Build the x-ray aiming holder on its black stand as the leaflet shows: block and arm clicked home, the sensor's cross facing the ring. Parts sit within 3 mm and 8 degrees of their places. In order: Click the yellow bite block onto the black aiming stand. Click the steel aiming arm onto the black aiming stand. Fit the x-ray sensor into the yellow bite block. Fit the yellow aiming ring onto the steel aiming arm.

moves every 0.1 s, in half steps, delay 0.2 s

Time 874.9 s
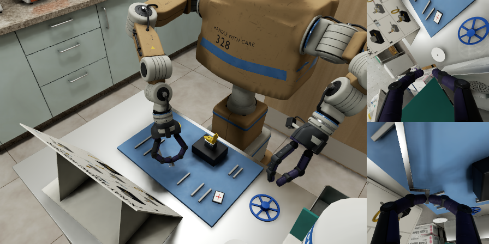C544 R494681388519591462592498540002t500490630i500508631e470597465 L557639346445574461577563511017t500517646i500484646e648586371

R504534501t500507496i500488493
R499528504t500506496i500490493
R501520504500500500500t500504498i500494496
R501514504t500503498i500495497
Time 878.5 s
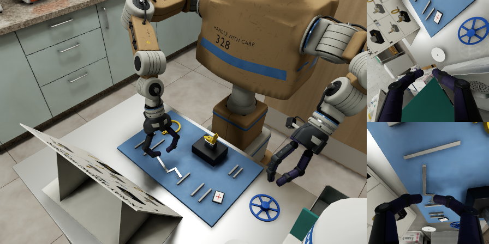C544 R485680397515594470586503551019t500482630i500518631e465592469 L557639346445574461577563511017t500517646i500484646e648586372

hold
R499512496502500499500
R497528487504500499500
R497536485506500499500
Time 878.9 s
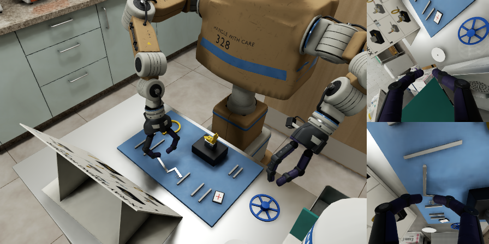C544 R484681397514594470586503551019t500482630i500518631e466593468 L557639346445574461577563511017t500517646i500484646e648586371

R496534489
R499528496502500500500
R500520502
R499510504
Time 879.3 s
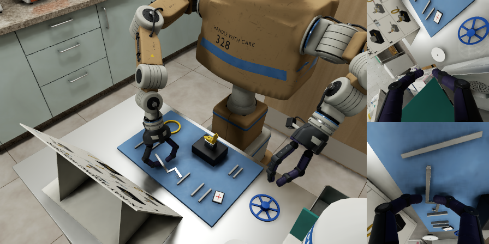C544 R484689394515595474586501552019t500482630i500518631e472599464 L557639346445574461577563511017t500517646i500484646e648586371

hold
hold
Rt500505500i500496500
hold
Ri500496500
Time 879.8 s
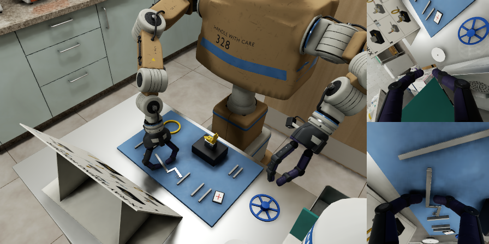C544 R484691394515595474586501552019t500482630i500517630e473600464 L557639346445574461577563511017t500517646i500484646e648586371

Rt500503501i500496501
Ri500496501
Rt500502501i500496501
Rt500503500i500495500
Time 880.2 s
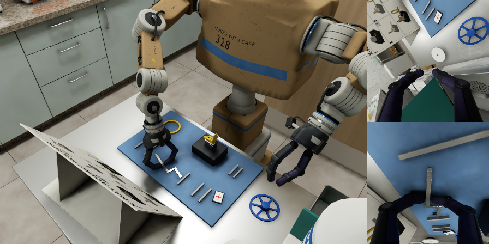C544 R484691394515595474586501552009t500487630i500513630e473600464 L557639346445574461577563511017t500517646i500484646e648586371

Rt500504500i500495500
Rt500504500i500498500
Rt500501499i500496498
Rt500501498i500495497
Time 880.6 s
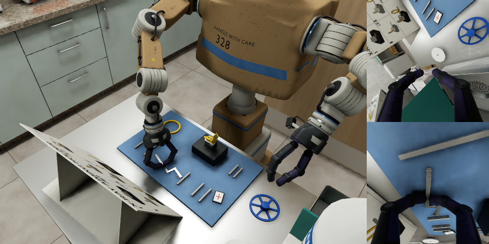C544 R484690394515595474586501552003t500490630i500509631e473600464 L557639346445574461577563511017t500517646i500484646e648586371

R501492504t500503498i500493497
R501484504
R501476506i500494497
R501470513498500501500t500504497i500493496
R503454521496500501500i500494496
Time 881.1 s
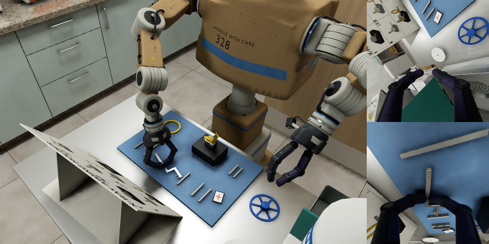C544 R484687394514595474586501552002t500490630i500508631e472598464 L557639346445574461577563511017t500517646i500484646e648586371

R506442528494498501500
R506448526i500493496
R506462520496500499500t500505497i500492495
R504478511t500504498i500493496
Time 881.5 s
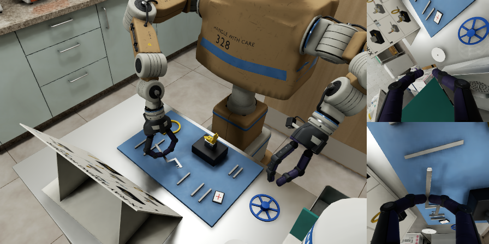C544 R485678398514595470585504552002t500490630i500508631e464591470 L557639346445574461577563511017t500517646i500484646e648586371

hold
R499496504
hold
R501496504 L499496506499502498500i500499500
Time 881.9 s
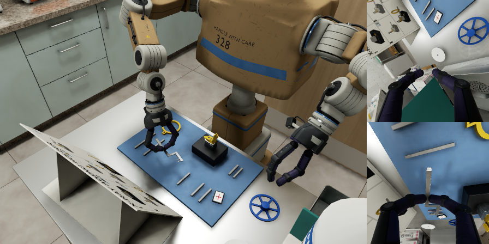C544 R485676399514594469586504552002t500490630i500508631e463589471 L557639346445574461577563511017t500517646i500484646e648586372

R508492500497506495500 L488492518499508496500
R515486497493514488500 L472486530499520494500
R528476494489522477500 L452480548499534487500
R539468491485530468500 L433476564497548485500
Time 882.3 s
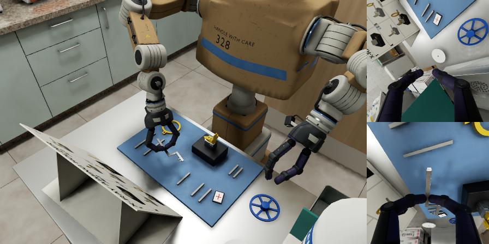C544 R487674399516593467588502547002t500490630i500508631e461589472 L554638349445575464579561505017t500517646i500483646e646583370

R546462488483536459500 L422472576495558485500
R549460485484538455500e468530529 L419470582497562487500e420454491
R551458483485538451500 L421472580498560489500e423456496
R553458486487534450500t500505497i500492495 L432476568497552493500
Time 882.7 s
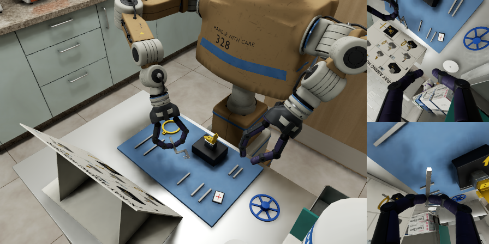C544 R496667395530582451595480524002t500489630i500508631e454595479 L538634364444581485581551471017t500517646i500483646e630574367

R553458486488532448500t500504498i500493496 L449484550499538498500
R553460484489530444500 L466492531500524500500
R553460484491526442500t500505497i500492495 L484496515500510500500
R553460484493524443500i500491495 L496498507
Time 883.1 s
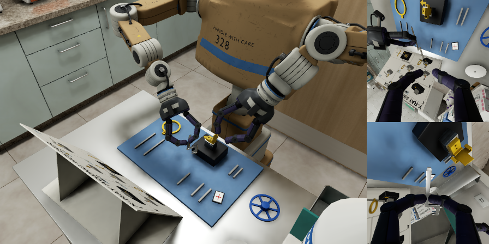C544 R508658391544563436584446505002t500489630i500508631e450605484 L526631375445583501571548448017t500517646i500483646e619569367

R546464486494520447500t500506496i500490494
R542468487495516452500t500507496i500489493
R531476491496510464500t500508495i500488492
R521484497497506477500t500507496i500489493
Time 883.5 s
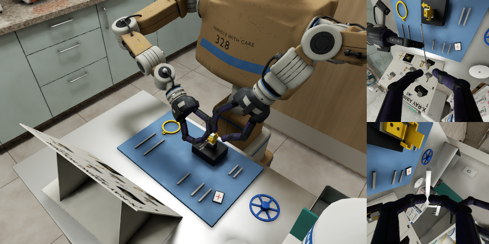C544 R519650387554541427557418495002t500489630i500508631e451617486 L526631375445583501570548447017t500517646i500483646e618569367

R510490500t500506496i500490494
R503494503499500496500t500504498i500494496
hold
hold
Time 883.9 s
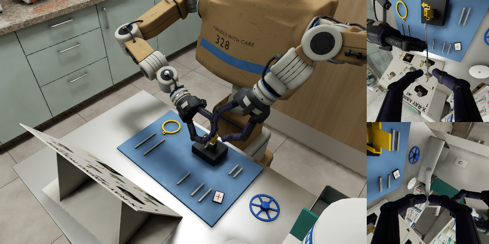C544 R521648386556535425547412495002t500489630i500508631e452621486 L526631375445583501570548448017t500517646i500483646e618569367

L493506504499500498500
L486514507
L484518506497500495500
L486518507
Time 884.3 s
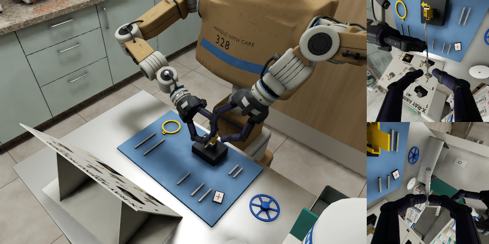C544 R521648386556535425547412495002t500489630i500508631e453621486 L524633375445584501571547447017t500517646i500483646e616569366

L488516505
L489516504
L491514502
L493510503
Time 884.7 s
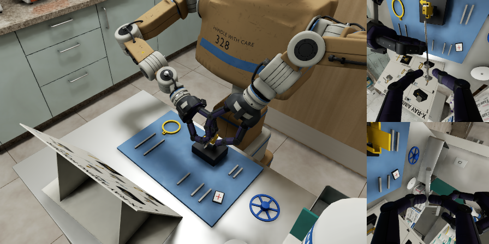C544 R521648386556535425547412495002t500489630i500508631e453621486 L521637376447585500572545447017t500517646i500483646e612570366

L495504503
hold
hold
L501496504t500495500i500504500
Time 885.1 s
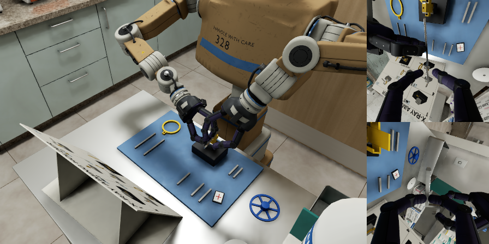C544 R521648386556535425547412495002t500489630i500508631e453621486 L520639376447585500572545447017t500517646i500483646e610571366

hold
Lt500495500i500504500
Lt500495500i500505500
Lt500495500
Lt500495500i500505500
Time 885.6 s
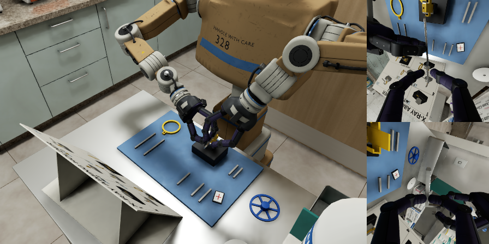C544 R521648386556535425547412495002t500489630i500508631e453621486 L520639376447585500572545447008t500511646i500487646e610571366

Lt500495500i500505500
Lt500499500i500501500
Lt500489494i500516492
Lt500479487i500531481
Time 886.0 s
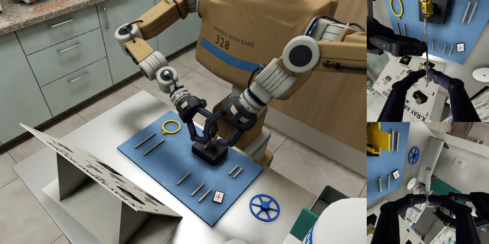C544 R521648386556535425547412495002t500489631i500508631e452621486 L520639376447585500572545447001t500507647i500490647e610571366

Lt500472481i500539471
Lt500474483i500538473
Li500539472
hold
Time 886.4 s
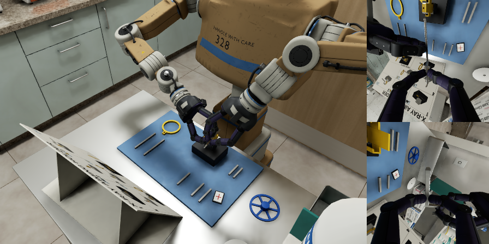C544 R521648386556535425547412495002t500489631i500508631e453621486 L520639376447585500572545447000t500505645i500491646e610571366

hold
Rt500502499i500497498
Rt500500499i500499500
Rt500498500i500502500
Rt500495500i500505500
Rt500490501i500511500
Rt500493500
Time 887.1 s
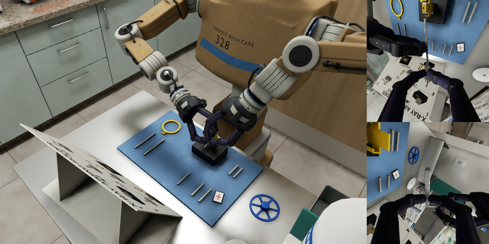C544 R521648386556535425547412495005t500488630i500510631e453621486 L520639376447585500572545447000t500505645i500491646e610571366

hold
Rt500499499
hold
hold
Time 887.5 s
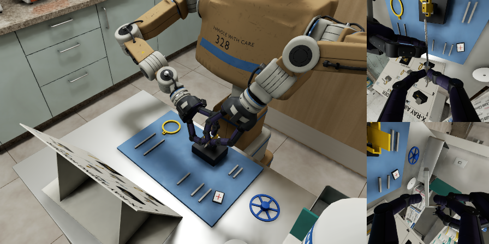C544 R521648386556535425547412495022t500480630i500519631e452621486 L520639376447585500572545447000t500505645i500491646e610571366

R496496509
R490490518e487488511
R483484529
R475482537
R475482537
